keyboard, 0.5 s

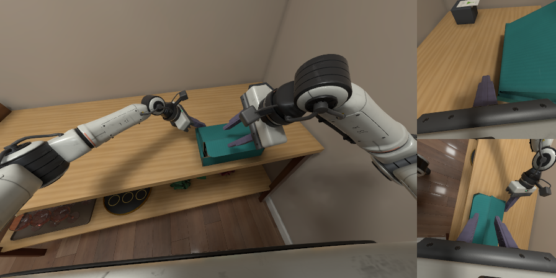R 68 324 285, -35 85 38, -24 -48 85, 45. L -29 467 474, 59 72 36, 49 2 -87, 0. Base. Head -4 50. Camera 508, 0 77 64, 100 0 0

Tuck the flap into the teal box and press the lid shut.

R> a24 f21 s10 i5 e3 l1 L> d1 f3 s1 q1 l1
